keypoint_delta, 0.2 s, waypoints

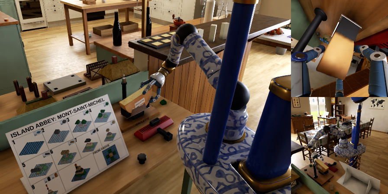R 13 652 1128, -61 58 -54, 66 -1 -75, 83, tips 0 -50 147, 43 24 146, -43 24 146. Base. Camera 1573, 1 51 86, 100 -2 0

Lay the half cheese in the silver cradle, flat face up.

R512487510489501514511500488t500492500i508505500m492505500 B500500500
